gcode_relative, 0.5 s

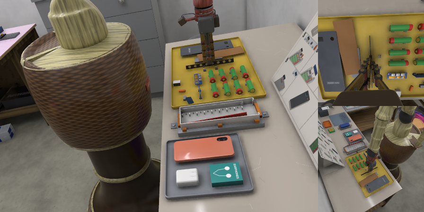R 416 160 793, 0 0 -100, 8 -100 0, 1. Camera 435 -822 1314, -20 79 -58, 98 11 -19

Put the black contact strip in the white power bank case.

G91 G1 X-0.3 Y-18.8 Z49.7 A0.0 B0.0 C0.0 S0.1
